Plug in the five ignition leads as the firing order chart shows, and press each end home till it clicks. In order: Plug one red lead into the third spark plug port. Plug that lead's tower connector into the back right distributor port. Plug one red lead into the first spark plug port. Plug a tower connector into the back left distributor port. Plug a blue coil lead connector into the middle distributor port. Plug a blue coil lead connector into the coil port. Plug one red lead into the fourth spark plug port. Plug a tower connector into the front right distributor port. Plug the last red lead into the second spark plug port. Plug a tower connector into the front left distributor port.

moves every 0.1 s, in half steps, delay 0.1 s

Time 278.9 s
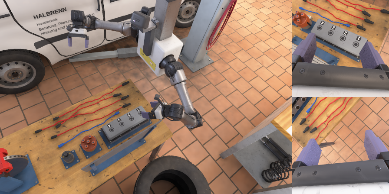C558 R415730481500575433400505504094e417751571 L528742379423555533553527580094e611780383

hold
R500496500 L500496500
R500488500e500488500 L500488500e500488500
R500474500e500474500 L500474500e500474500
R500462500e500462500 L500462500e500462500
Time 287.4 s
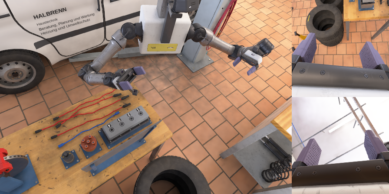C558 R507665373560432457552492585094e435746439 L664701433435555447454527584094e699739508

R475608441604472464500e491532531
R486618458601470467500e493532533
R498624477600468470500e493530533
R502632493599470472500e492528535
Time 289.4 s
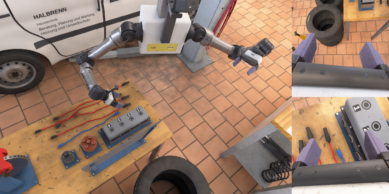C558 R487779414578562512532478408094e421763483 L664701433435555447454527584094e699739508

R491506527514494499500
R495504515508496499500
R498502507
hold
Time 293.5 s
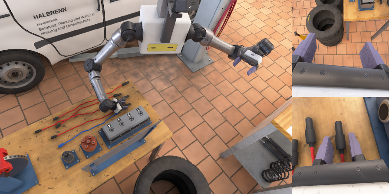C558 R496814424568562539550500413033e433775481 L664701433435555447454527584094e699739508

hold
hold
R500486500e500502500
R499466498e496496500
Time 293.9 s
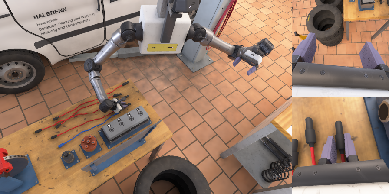C558 R496814424568562539550500413020e433775481 L664701433435555447454527584094e699739508

R499458496493494503500
R496464495483488507500
R496468491476484511500
R497466486471480513500
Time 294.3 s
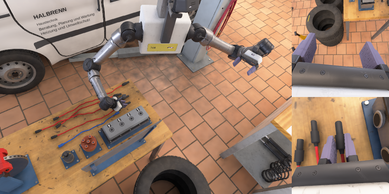C558 R495807424565566538553496415020e431773480 L664701433435555447454527584094e699739508

R495464482468478512500
R495464482468480512500
R495464481468480512500
R496464480469480514500
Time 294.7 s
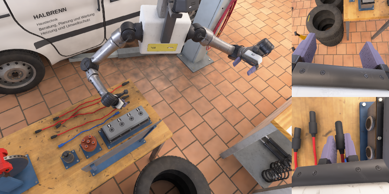C558 R494800420553579531566484426020e428769476 L664701433435555447454527584094e699739508

R496464478471480513500
R496466478471480513500
R495466476468480512500
R495464476468478512500
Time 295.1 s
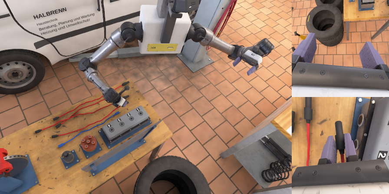C558 R494793416542589519577477441020e426765472 L664701433435555447454527584094e699739508

R495464476468478512500
R496466474469480514500
R495466472469480514500
R495466470469480514500
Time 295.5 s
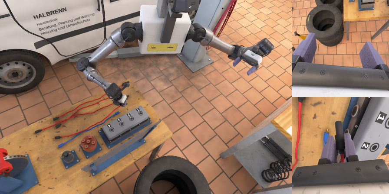C558 R493786411531595504587473460020e425761468 L663701433435555447454527584094e699739508

R496468467468480512500
R496470467468480512500
R497472465468480512500
R496474461469480514500
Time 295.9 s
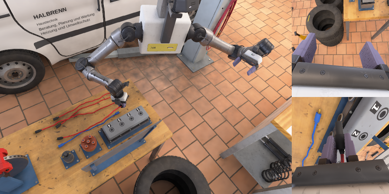C558 R492779404523596486594474479020e424758465 L663701433435555447454527584094e699739508

R495480459469480514500
R496486457468480512500
R498494456468480512500
R497498454468480512500
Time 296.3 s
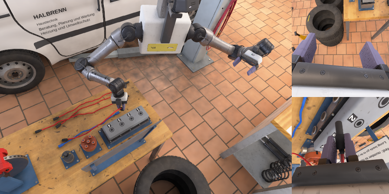C558 R491775396518593467598481499020e424756462 L664701433435555447454527584094e699739508

R499500453469480514500
R499500453469480514500
R501502459470480512500
R503506464474484510500
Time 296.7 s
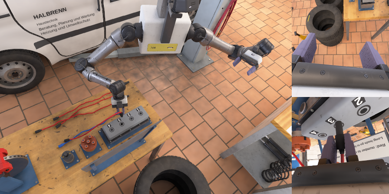C558 R491774386515585450598492516020e424756462 L664701433435555447454527584094e699739508

R505508468483490507500
R507510469493494503500
R506508476
hold
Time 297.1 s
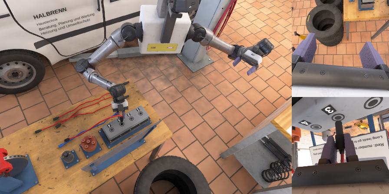C558 R492776379516579441597499525020e426757461 L664701433435555447454527584094e699739508

R499500498
hold
hold
hold
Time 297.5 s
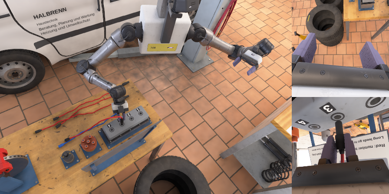C558 R492777378516579441597499526020e427758460 L663701433435555447454527584094e699739508

R500500500
R500504500499502503500
R500510500
R502514499
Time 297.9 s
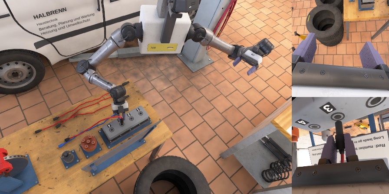C558 R492777377515579440597500525020e427758460 L663701433435555447454527584094e699739508

R500514500
R500512500
R500514500
R500524500
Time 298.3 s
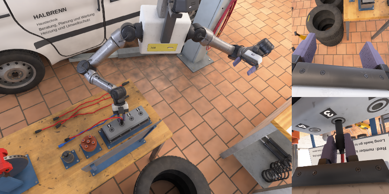C558 R492780377515579440597501525020e427759461 L664701433435555447454527584094e699739508

R501534502
R500536500
R500538500
R500532500500500500500
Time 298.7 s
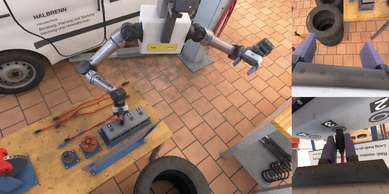C558 R492785377515578440597500525020e428761462 L663701433435555447454527584094e699739508

R500530500
hold
hold
R500510500
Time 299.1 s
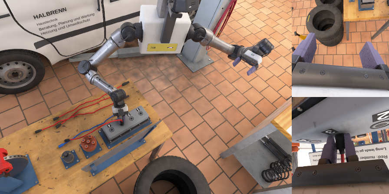C558 R492787377516577439597500525020e428762464 L663701433435555447454527584094e699740508

R500504500
R500502500
hold
hold
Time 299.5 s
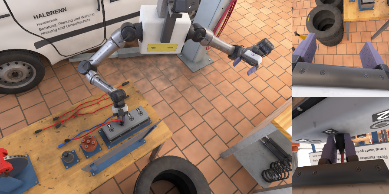C558 R492787377515578439597500525020e428762463 L664701433435555447454527584094e699740508

hold
hold
hold
R500502500503500501512
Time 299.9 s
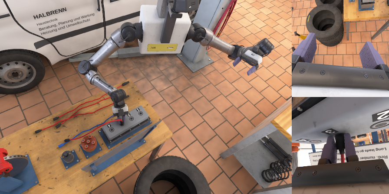C558 R492787377515578439597500525020e428762463 L664701433435555447454527584094e699739508

hold
hold
hold
hold
R500500500
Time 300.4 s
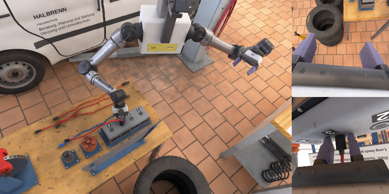C558 R492788377515578440597500525032e428762463 L664701433435555447454527584094e699739508

R498498507
R492492524
R478488538501498502500
R451488540501490508500
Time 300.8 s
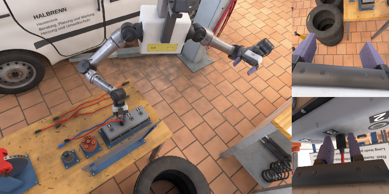C558 R491787381515579440597501525032e427761464 L664701433435555447454527584094e699739508

R425492527503482514500
R402498508504476520500
R391504489505474524500
R389508479506472526500
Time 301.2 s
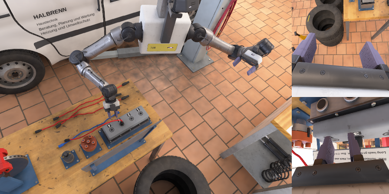C558 R475786385514581443592511538032e415749471 L663701433435555447454527584094e699739508

R389510474506470526500
R388510472505470524500
R390510470505472524500
R390512470506472526500
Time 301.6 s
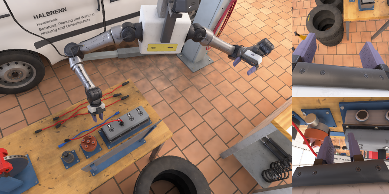C558 R451788379510585449579524557032e409735474 L664701433435555447454527584094e699739508

R390512470506472526500
R390512470506472526500
R390510470506472526500
R390510470506470526500
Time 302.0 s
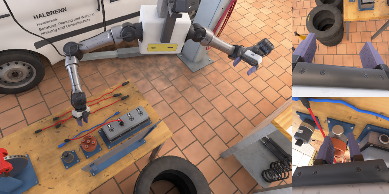C558 R428790373504589454560534572032e409732472 L664701433435555447454527584094e699739508

R395510472505472524500
R406510474504476522500
R426510480504480520500
R445508485502484516500
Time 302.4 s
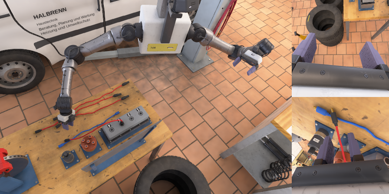C558 R407792367499591458539540583032e411735468 L663701433435555447454527584094e699739508

R463504488502490510500
R481502495
hold
hold
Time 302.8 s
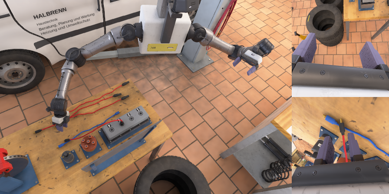C558 R400793365496591458532541586032e413736464 L663701433435555447454527584094e699739509

hold
R503512490505498502500
R503526480510498505500
R507542469516496507500
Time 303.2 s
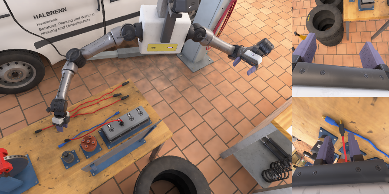C558 R401795364495592461531539587032e414737463 L663701433435555447454527584094e699739508

R510552464518496508500
R512560463521496509500
R513560467523494510500
R516552475518496508500
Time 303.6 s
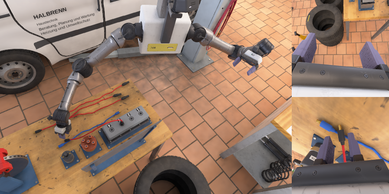C558 R402806357491596473526528592032e425743449 L663701433435555447454527584094e699739508

R514542482510498505500
R507530491
R504516494501500502500
R501506497
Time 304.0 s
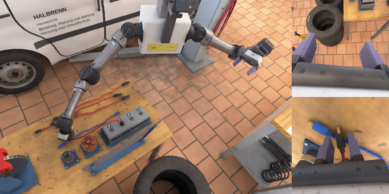C558 R405814354489597479524523594032e438745437 L664701433435555447454527584094e699739508

hold
hold
hold
hold
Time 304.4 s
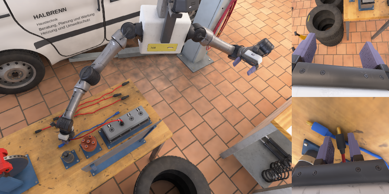C558 R405814353489597479524523594032e438745436 L664701433435555447454527584094e699739508

hold
R500500500500500500468
hold
hold
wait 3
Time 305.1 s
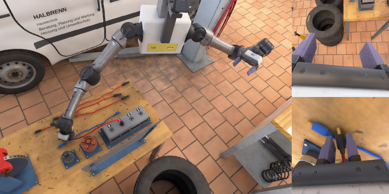C558 R405814353489597479524523594021e438745436 L664701433435555447454527584094e699739508

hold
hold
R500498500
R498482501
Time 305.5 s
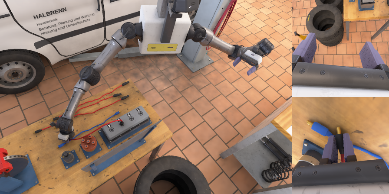C558 R405814353489597479524523594016e438745436 L664701433435555447454527584094e699739508

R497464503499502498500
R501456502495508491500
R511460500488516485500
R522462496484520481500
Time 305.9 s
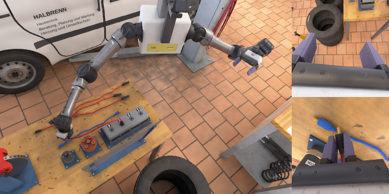C558 R405807354491597477528524593017e434744439 L663701433435555447454527584094e699739508

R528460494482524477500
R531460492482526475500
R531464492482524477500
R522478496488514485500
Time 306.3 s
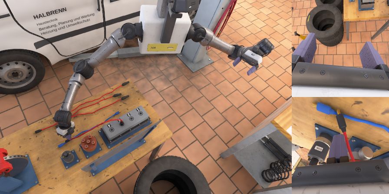C558 R411799352501594466548529582000e427744447 L663701433435555447454527584094e699739508

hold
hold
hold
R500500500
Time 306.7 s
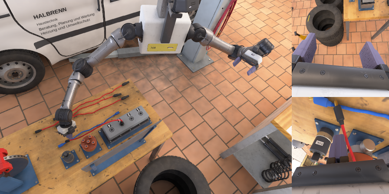C558 R413797352504592462553530579000e425744449 L664701433435555447454527584094e699739508

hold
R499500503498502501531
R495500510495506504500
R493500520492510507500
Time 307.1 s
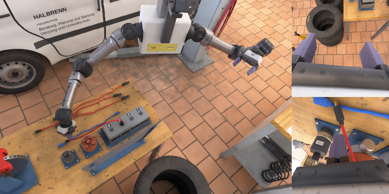C558 R413797352503592461554531578000e425744450 L664701433435555447454527584094e699739508

R489502532487514511500
R488502541482518514500
R487500548478520515500
R485500549479522517500
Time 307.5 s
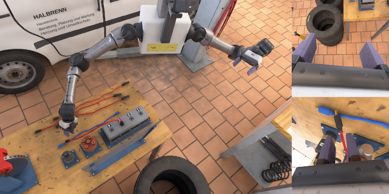C558 R411797359490587452559544568030e418743460 L664701433435555447454527584094e699739508

R485498544480520514500
R488498537483516511500
R492500529487512510500
R495500521490510508500
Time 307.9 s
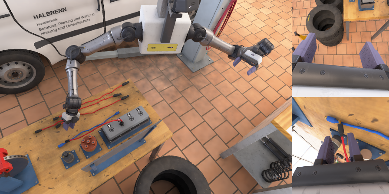C558 R408797368475578443561558553031e411739472 L664701433435555447454527584094e699739508

hold
R499500503
hold
hold
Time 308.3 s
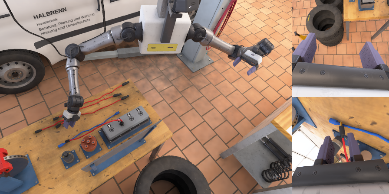C558 R407797370471576441562562549031e410738475 L664701433435555447454527584094e699739508

R496510491
R494522479
R493536466
R492542458
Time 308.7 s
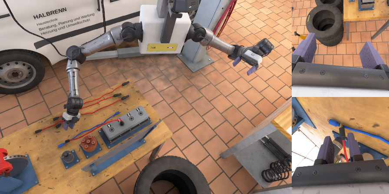C558 R406800367471576441562561549031e411741473 L663701433435555447454527584094e699739508

R496544450501502502500
R499542449
R503534454499500503500
R504524462
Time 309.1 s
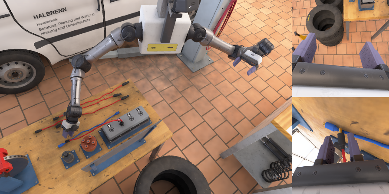C558 R406809357471576442562562549031e420750464 L664701433435555447454527584094e699739509

R503514475
R503508486
hold
R499500498
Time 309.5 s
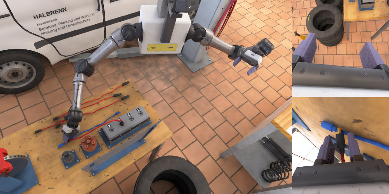C558 R407811352470575441561562549031e425754458 L664701433435555447454527584094e699739508

hold
hold
R500500500500500500469
hold
hold
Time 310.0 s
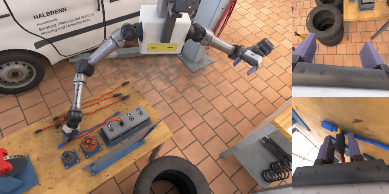C558 R407811352470575441561562549031e425754458 L664701433435555447454527584094e699739508

hold
hold
hold
R500496500
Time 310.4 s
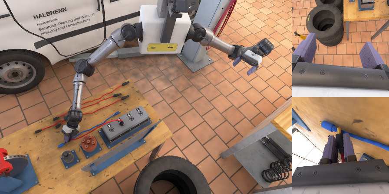C558 R407811352470575441561562549016e425754458 L664701433435555447454527584094e699739508

R500480504
R499462509500500496500
R509450507501498485500
R523446499501496474500
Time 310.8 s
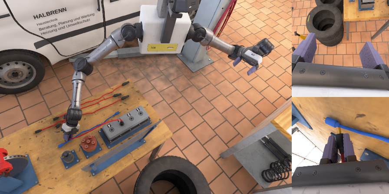C558 R407806353472576441562561549016e423752459 L664701433435555447454527584094e699739508

R539442491500496466500
R550440485500496461500
R559440481499494460500
R560442479499494460500
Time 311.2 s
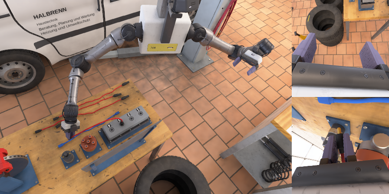C558 R415794351493580441574544551016e420747460 L664701433435555447454527584094e699739508

R560446477501494459500
R561446474501494459500
R565448473499494460500
R562452472500494461500
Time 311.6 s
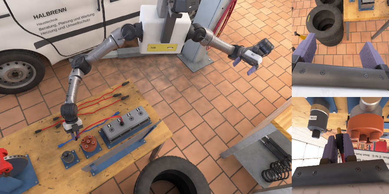C558 R428782347519579442581521554016e421746456 L663701433435555447454527584094e699739508

R557464469499494464500
R550476468499496470500
R538492470500498483500
R526502473500500494500
